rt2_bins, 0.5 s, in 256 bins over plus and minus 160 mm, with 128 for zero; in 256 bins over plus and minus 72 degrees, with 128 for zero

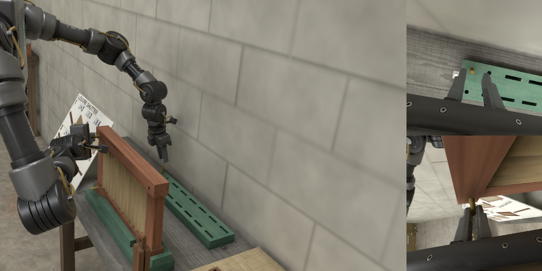R 325 79 261, 40 89 -21, 6 -25 -97, 8. L 621 214 107, 25 6 -97, 24 -97 1, 28. Base. Camera 214 -1238 790, 34 87 -35, 94 -33 10

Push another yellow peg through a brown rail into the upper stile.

0 138 130 129 127 131 128 254 128 128 128 128 128 128 189 128 128 128
